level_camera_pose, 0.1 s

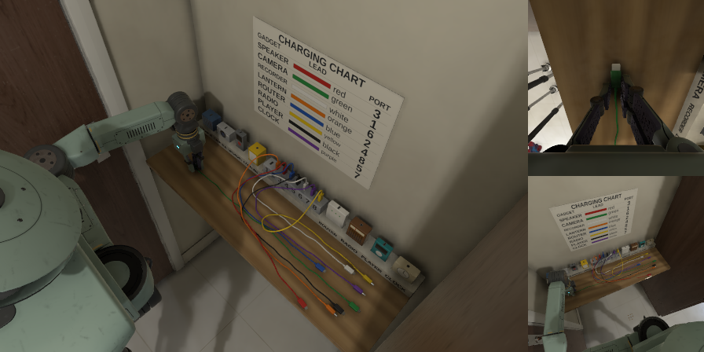R -218 942 786, 0 100 1, 71 0 70, 15. Base. Camera 960, 1 79 62, 100 -1 0
R446735447500600501571500570015 B500500500

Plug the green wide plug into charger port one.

R446735447500600501571499570011
